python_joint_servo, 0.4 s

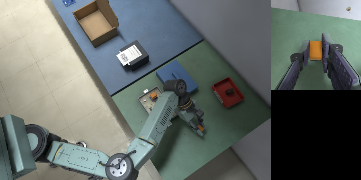R joints 47 105 -96 84 -119 101 107, 852 -216 74, 21 -69 -69, -96 -29 0, 20. Torso joints 538. Base. Camera 583 -269 992, 9 36 -93, 90 -43 -8
arm.servo_j([0.815, 1.826, -1.680, 1.473, -2.073, 1.760, 1.868])
arm.gripper.move(0.020)
torso.move(0.538)
base.move(0.000, 0.000, 0.000)

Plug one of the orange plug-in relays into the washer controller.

arm.servo_j([0.958, 1.887, -1.587, 1.684, -2.054, 1.640, 1.708])
arm.gripper.move(0.012)
